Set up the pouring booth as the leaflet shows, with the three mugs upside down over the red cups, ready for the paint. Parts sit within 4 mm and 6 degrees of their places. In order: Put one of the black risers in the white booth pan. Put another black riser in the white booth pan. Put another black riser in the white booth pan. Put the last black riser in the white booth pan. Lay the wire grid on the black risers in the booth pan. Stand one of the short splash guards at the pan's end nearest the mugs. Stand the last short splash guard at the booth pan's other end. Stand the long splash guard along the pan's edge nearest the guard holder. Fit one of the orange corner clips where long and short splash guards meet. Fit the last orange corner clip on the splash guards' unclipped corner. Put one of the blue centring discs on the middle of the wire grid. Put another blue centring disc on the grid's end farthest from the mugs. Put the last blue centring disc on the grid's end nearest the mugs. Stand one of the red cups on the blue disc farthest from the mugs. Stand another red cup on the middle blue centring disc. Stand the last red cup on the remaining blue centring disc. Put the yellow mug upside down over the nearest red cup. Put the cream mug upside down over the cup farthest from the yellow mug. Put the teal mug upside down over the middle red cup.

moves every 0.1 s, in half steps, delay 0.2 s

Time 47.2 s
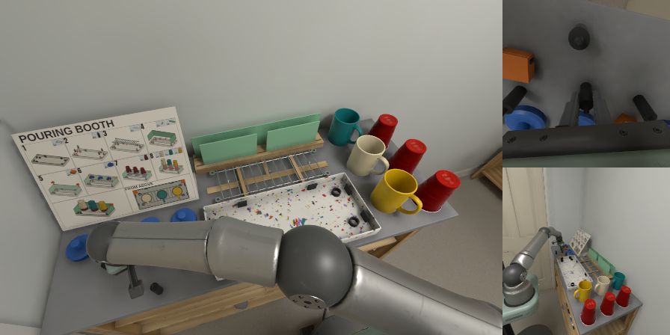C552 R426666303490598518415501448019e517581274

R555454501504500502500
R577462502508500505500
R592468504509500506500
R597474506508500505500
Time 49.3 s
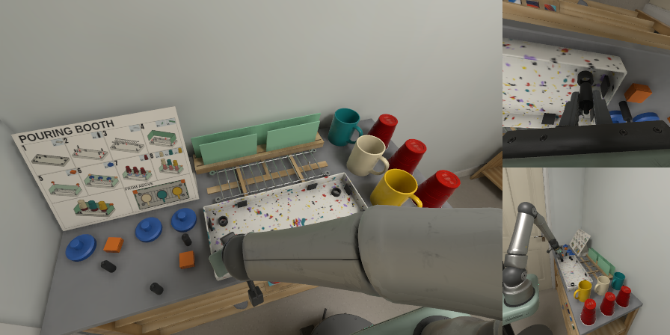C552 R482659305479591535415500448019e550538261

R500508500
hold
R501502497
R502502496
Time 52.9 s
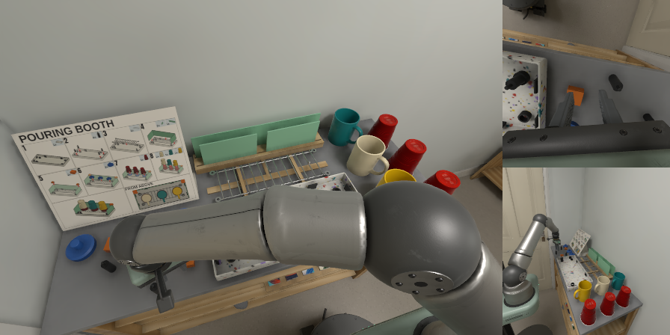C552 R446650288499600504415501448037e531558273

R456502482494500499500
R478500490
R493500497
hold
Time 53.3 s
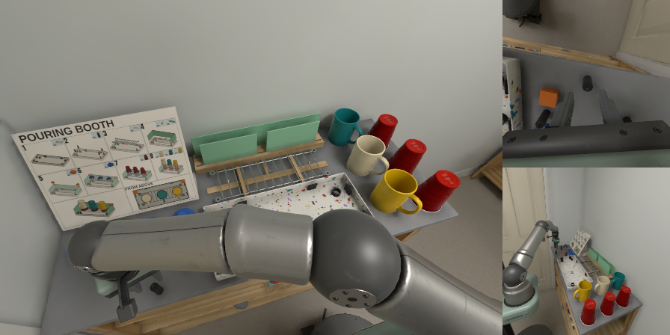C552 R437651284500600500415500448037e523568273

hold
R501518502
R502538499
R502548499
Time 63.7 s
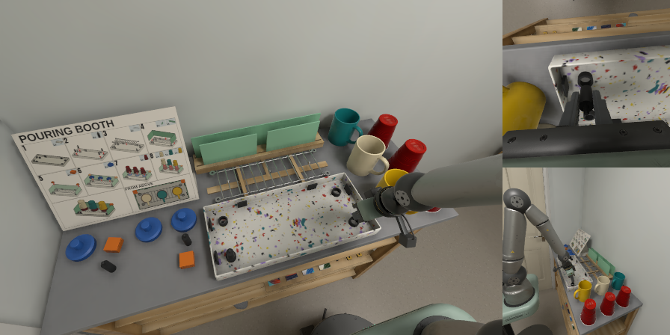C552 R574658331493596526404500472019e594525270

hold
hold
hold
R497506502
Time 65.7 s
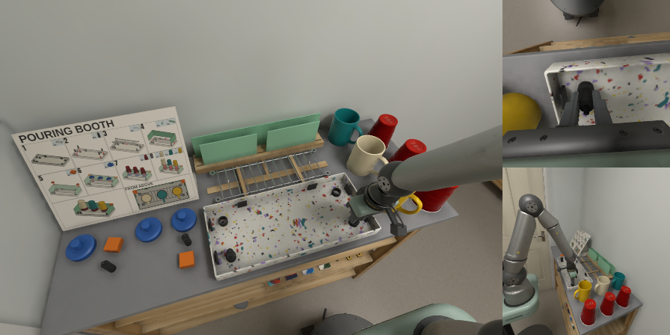C552 R574664331497600509404500472019e591529281

hold
hold
R500502500500500500511
hold
hold
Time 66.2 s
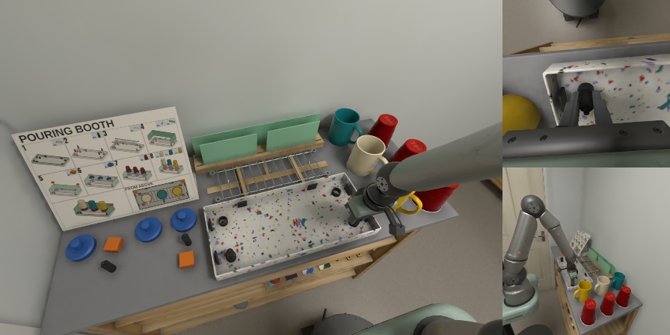C552 R574665331498600508404500472021e591529282

hold
hold
hold
R499474498
R496448498
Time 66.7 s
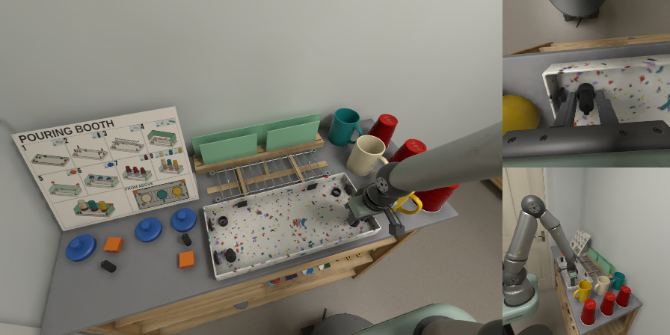C552 R574665331498600508404500472030e590529282

R480434494
R455436492
R428456490
R407480489
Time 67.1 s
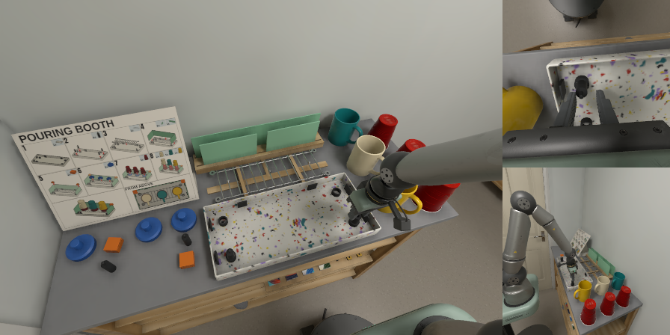C552 R569653330498600508404500472030e593526270

R397494488497500499500
R396498487497500499503
R396500487497500499500
R397502488
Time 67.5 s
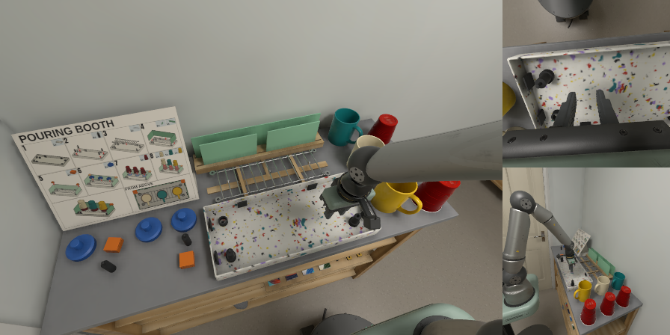C552 R547650327498600507404500473033e586527272

R397502488498500501500
R397502488498498501500
R396502487497498499500
R396502487497500499503
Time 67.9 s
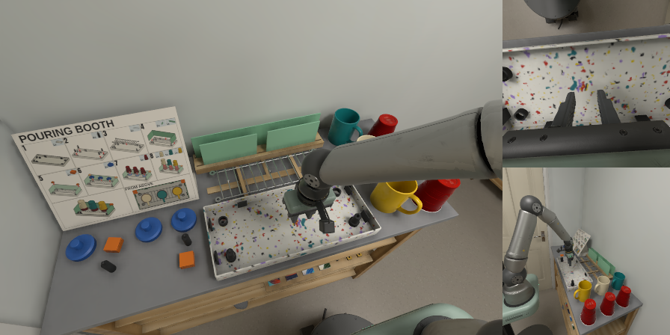C552 R524650325499600506404500472033e576531278

R397500488498500501500
R397500488498500501500
R397502488498500501500
R397502488497500499500
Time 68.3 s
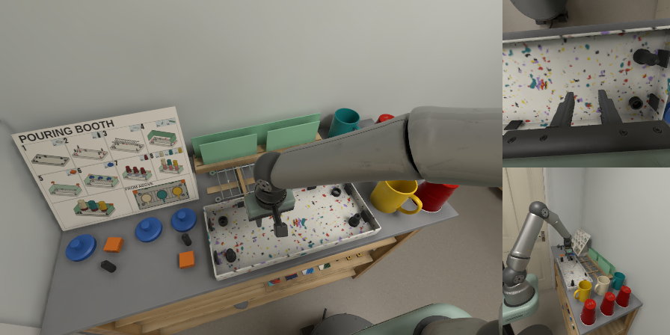C552 R501650322499600504404500472036e563537282

R397500488
R397502488498500501503
R397502488498500501500
R398502487498500501500
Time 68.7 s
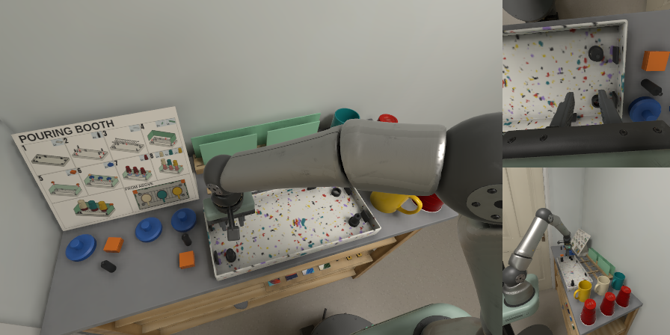C552 R478650319500600502404501472036e549546285

R403500487498500501500
R411500489498500501500
R429502492498500501500
R450502495
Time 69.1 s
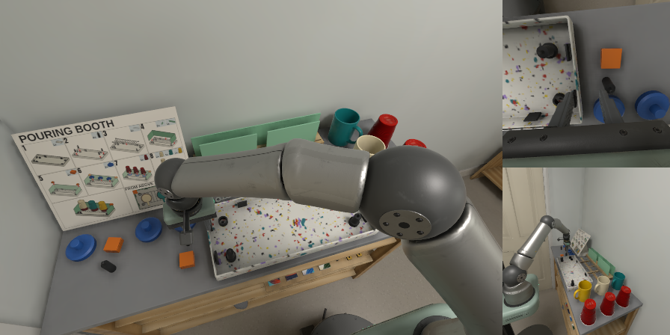C552 R457650317500600501404500472039e536559286

R475500497
hold
hold
hold
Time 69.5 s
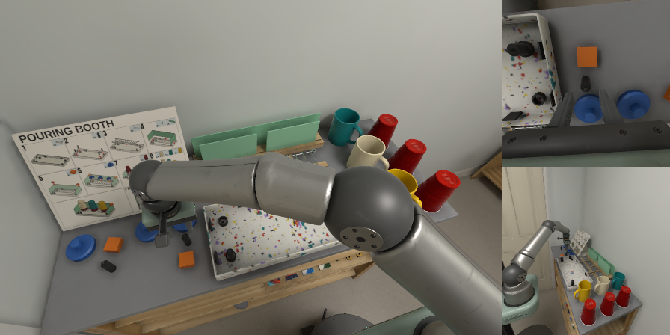C552 R450651316500600500404500472039e531565286

R498500501
hold
R500510500
R500528500499500498500
R501542502
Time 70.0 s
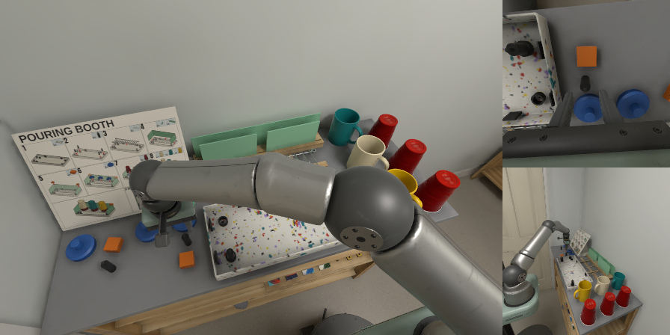C552 R450651316500600500404500472039e531565286

R500546500
R502542499
R500534500
R500526500
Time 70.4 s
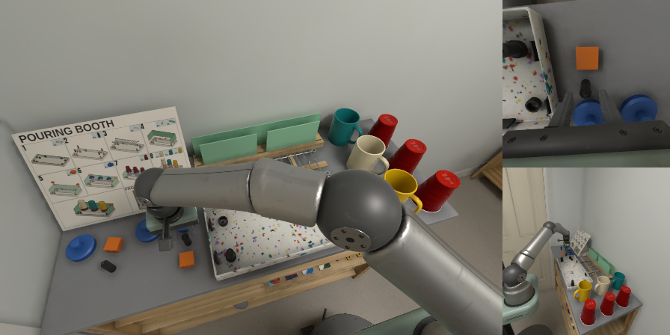C552 R450660316501600500404501472039e529569287

R500520500
R500514500
hold
hold
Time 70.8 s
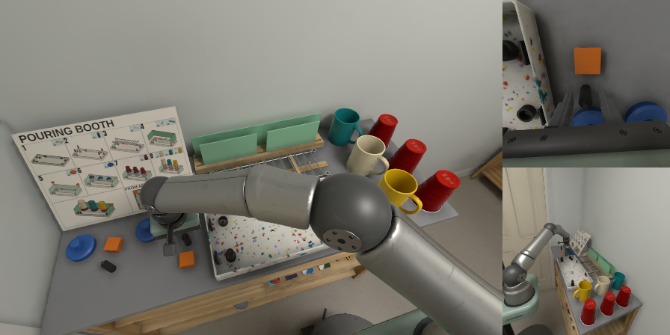C552 R450665316501600500404500472039e528571288

R500500500500500500478
hold
hold
hold
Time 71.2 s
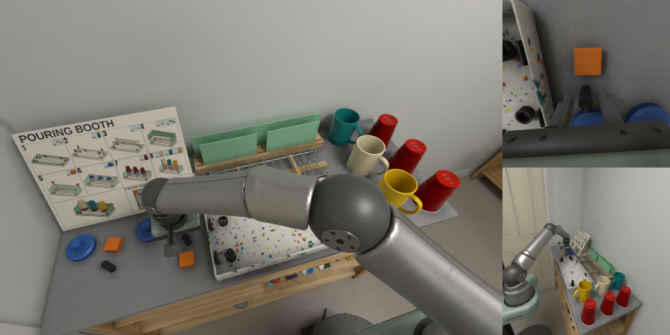C552 R450666316501600500404500472020e528571288

hold
R500500500500500500497
R500500500500500500497
R500500500500500500497
hold
R500496500
R504476502501500502500
R510452505504500502500
R529438517508500502500
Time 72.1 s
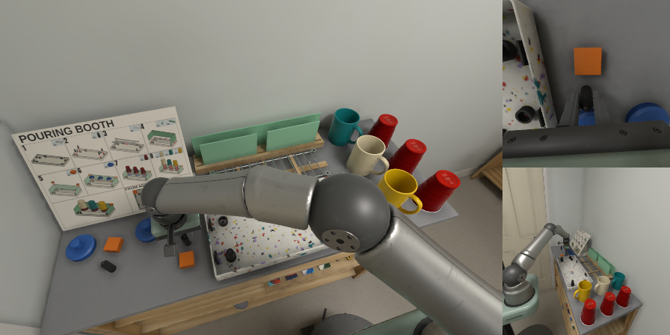C552 R450664316500600500404500472019e529569288

R550440532511500503500
R569454544514500503500
R580472550517500504500
R576500543514500503500
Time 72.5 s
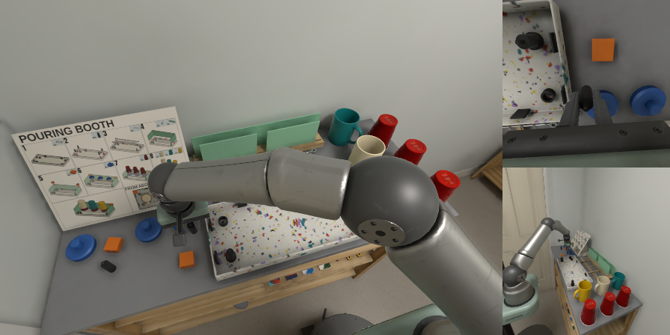C552 R461652323498600508404500472019e538556285

R565524537512500504500
R539540525511500503500
R516540511507500500500e499506506
R504524502504500500500
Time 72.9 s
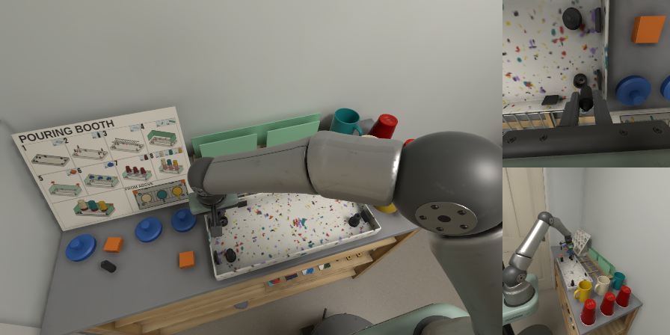C552 R474655331494598518404500472019e545549284

R502508503
hold
hold
R500506500
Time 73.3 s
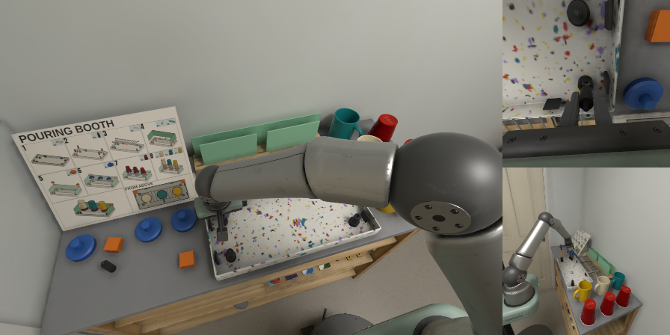C552 R475658331495598520404500472019e545550285

R501512502
R501514502
R500510500
hold
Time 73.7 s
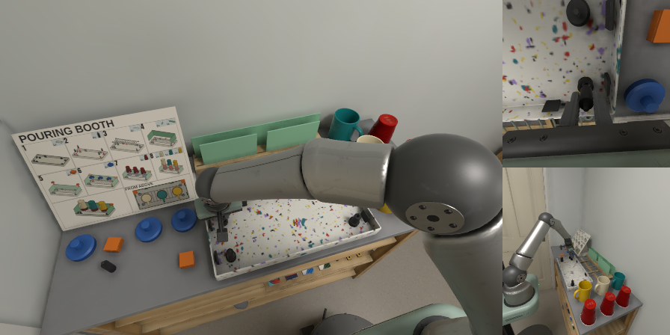C552 R475661331495598520404500472019e544551286

R501502497
hold
R501500497497500499500
R500502500489500497500
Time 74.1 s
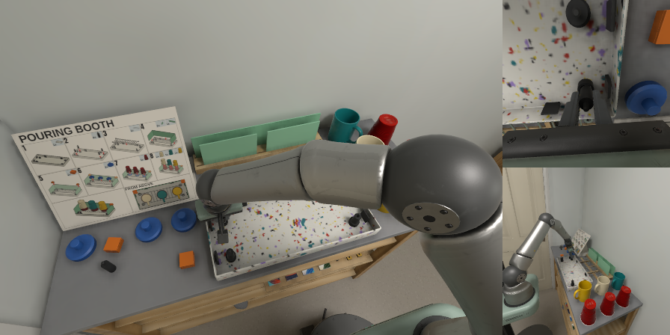C552 R475661331495598520404500472019e544551285

R499504503481500495500
R498504504474500492500
R498504504472500493500
R499510503483500496500
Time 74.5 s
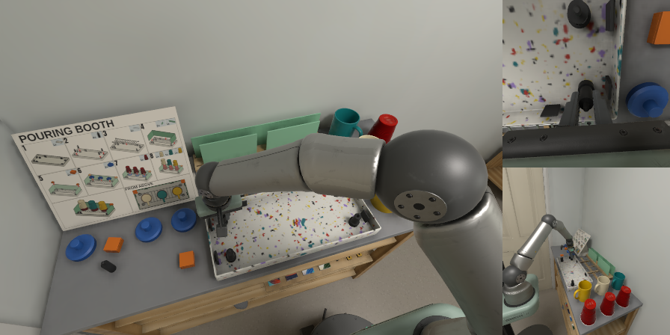C552 R475662331498600507404500472019e544555292

R499512503494500499500
R498512501
R500510500
R500508500
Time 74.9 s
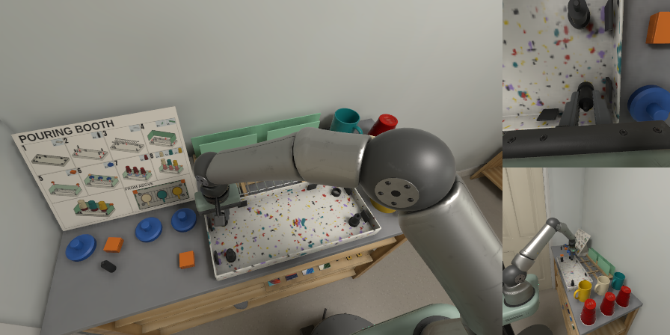C552 R475664332500600499404500472019e543559296

hold
hold
R500502500500500500511
hold
hold
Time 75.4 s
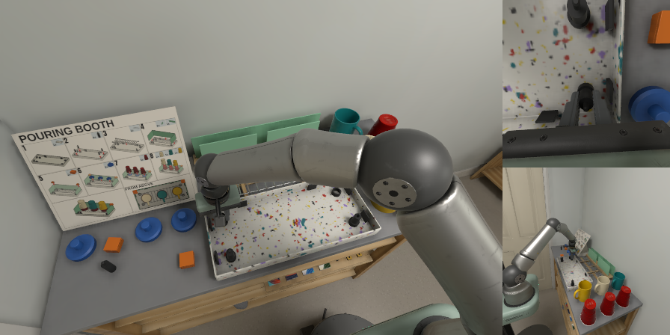C552 R475665332500600499404500472019e543559296

hold
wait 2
R500474500
R497446499
R481434493499502498500
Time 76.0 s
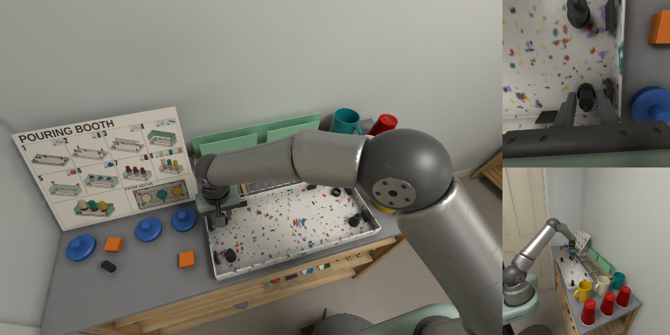C552 R475665332500600499404500472030e544558296

R463440483496508498500
R452462475489518497500
R450482472485528498500
R446496472482532497500
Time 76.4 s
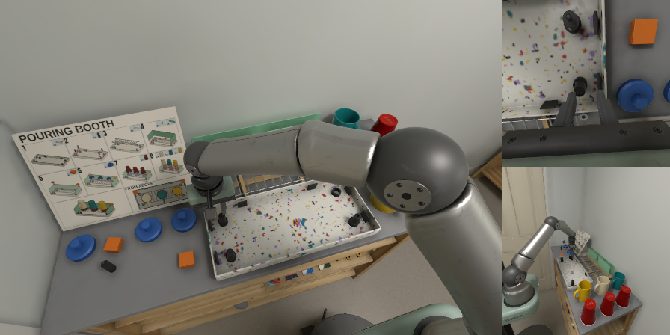C552 R469651329501600497403500476030e542558293

R443500469483532499503
R444502471481532500500
R444502471480532503500
R443502472480532503500
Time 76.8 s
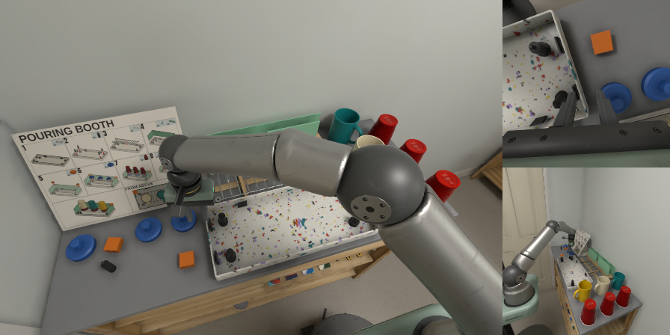C552 R457650323500599484400500500033e534568294

R443502472483532503500
R444504474483532503500
R443502472483532506503
R441502473484532508500
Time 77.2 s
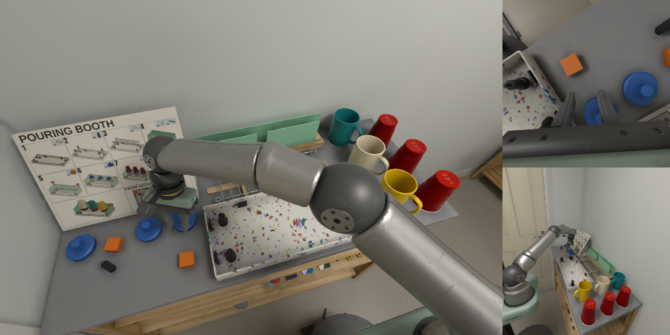C552 R445650317493595471403500525033e528577295

R442500475484532508500
R442500475483532510500
R441500473483532510500
R439500474486532511500
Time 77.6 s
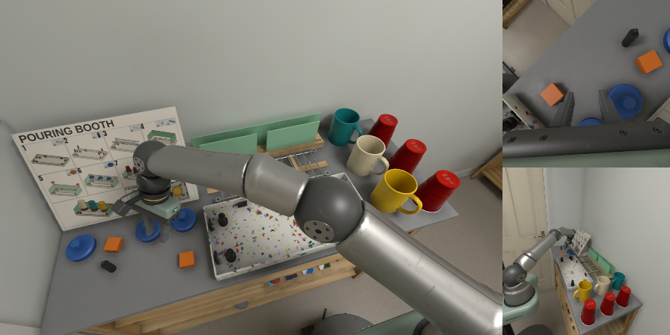C552 R432651311480591462412500548036e525584295

R439502477486534511503
R440500478487534513500
R441498477488532515500
R444500478490530513500
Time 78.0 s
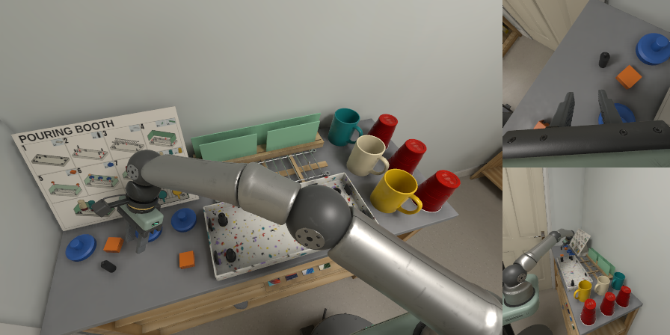C552 R419651305463584460427501568039e522587294

R448500480491528512500
R457500484493522511500
R470500490494516509500
R485500495498510504500
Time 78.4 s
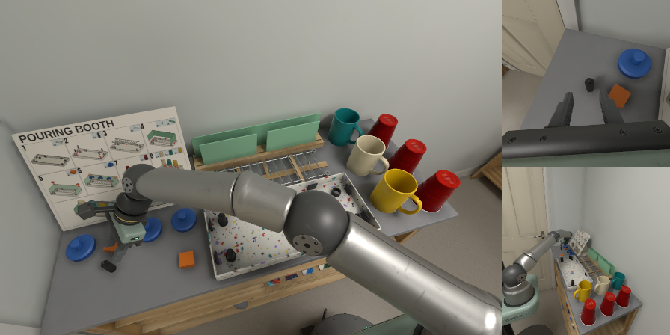C552 R407651300447576463443500582039e521587291

R494500499
R500498500501500502500
hold
hold
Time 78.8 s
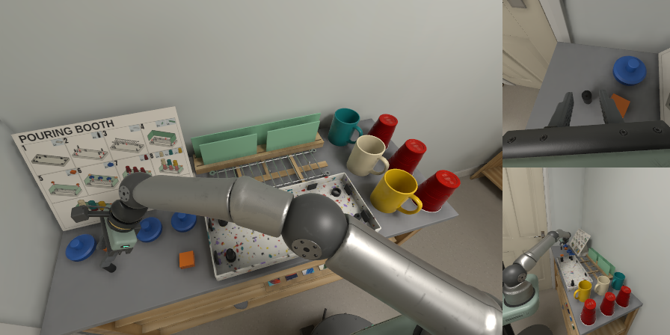C552 R404651299443574465448500586039e521587291

R493518497
R490538495
R488546491
R488542491
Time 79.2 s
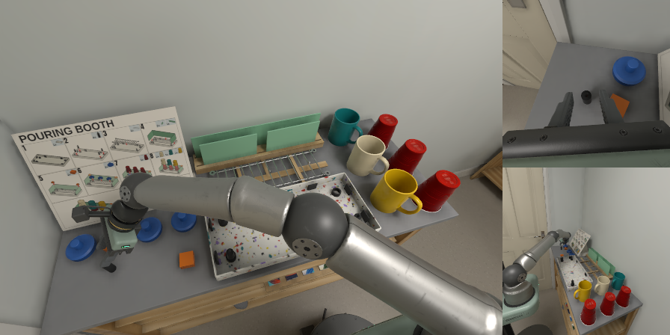C552 R403653299443574465448500585039e520590291

R489536493
R491528496
R493520497
R495518496
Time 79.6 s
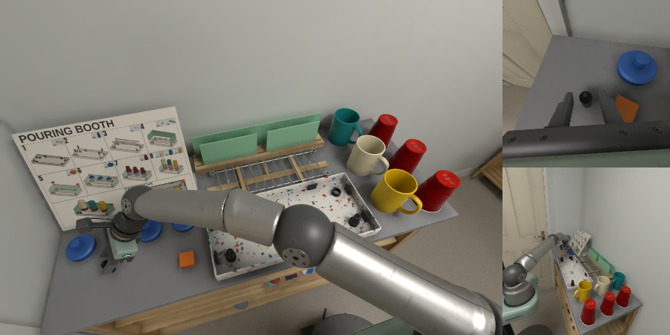C552 R401662297443574465448500585039e517597290

R496510498
hold
hold
R500500500500500500477
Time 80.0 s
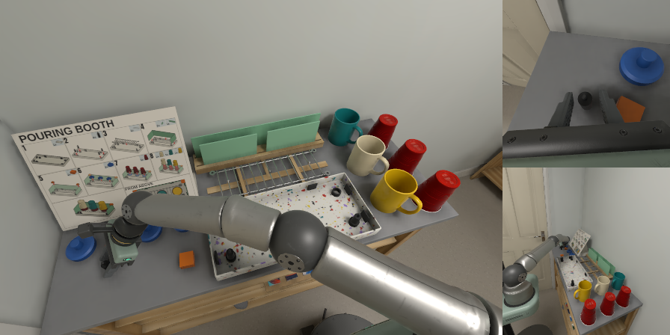C552 R400665297443574465448500585039e517599289

hold
hold
hold
hold
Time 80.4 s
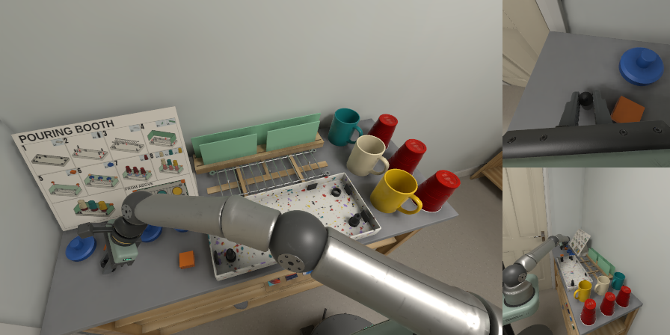C552 R400665297443574465448500585019e517599289

hold
R508474502
R521450508
R552442520500498500500
R579456529501492497500
R597468532501484497500
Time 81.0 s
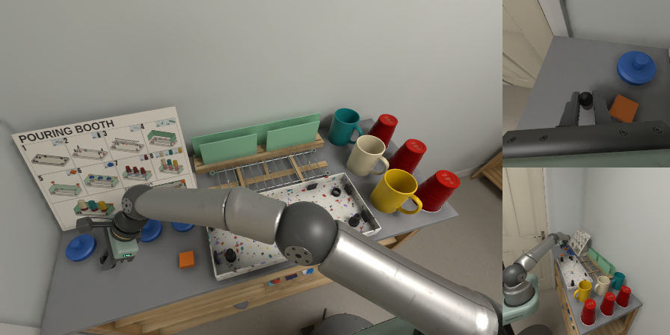C552 R405657299443574465448500585019e521588292

R605482534501478497500
R608490535502474496500
R609494536502474496500e561460542
R608498535502474496500e560468541
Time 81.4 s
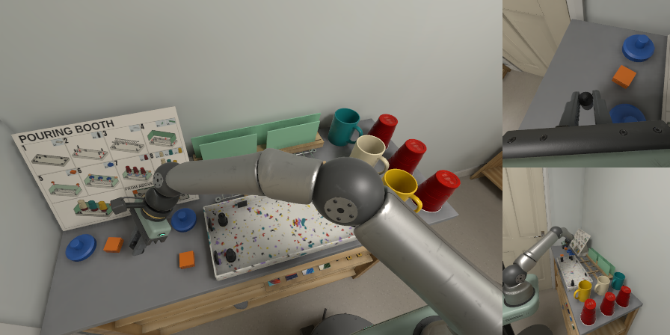C552 R427652307449576459436499577019e535572301

R609498536502474496500
R611496535502472496500
R610496538502472496500
R610498538502474496500
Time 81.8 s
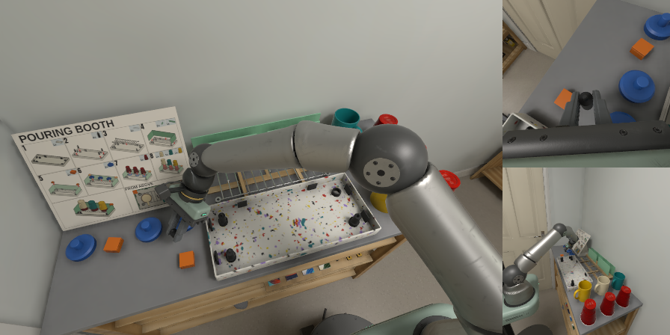C552 R451651314460578451422499563019e549565308

R609498536502474496500
R610496538502474496500
R610496538502474496500
R610496538505474497500
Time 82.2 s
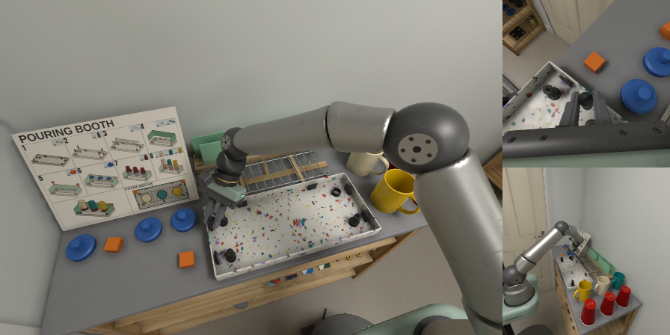C552 R475650322471579447412499547019e560560312

R608498539505474497500
R610498541502474496500
R611498540502472496500
R611496540503472498500e546488509
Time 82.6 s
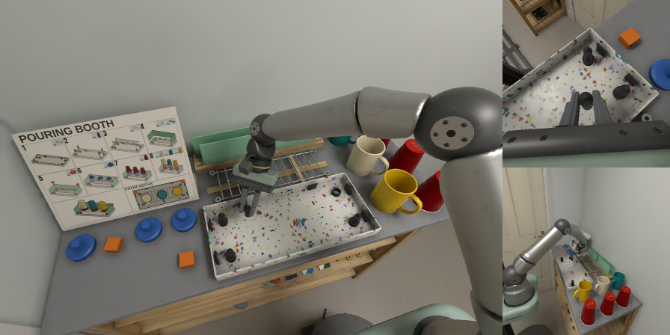C552 R499649331483582445405500530019e570555313

R608496539504474500500e547490508
R610498541503474498500e543490504
R608496539503474498500
R608494539504474500500
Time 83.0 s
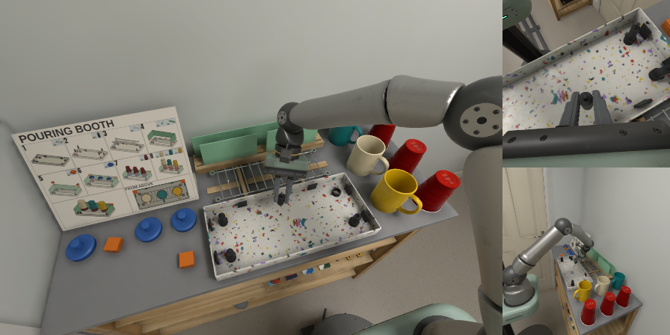C552 R523648339494583445401500510019e580553315

R610498541504474500500
R607502540503476498500
R607508540503476498500
R599520535504476500500
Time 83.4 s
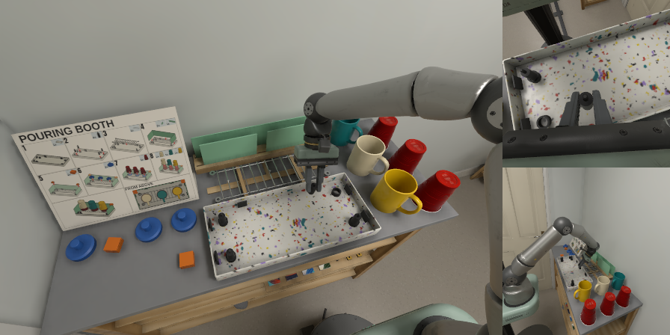C552 R547648348504585447400500491019e588551315

R585534532504478500500
R556542522503482501500
R528542511502486499500
R509528504502492499500
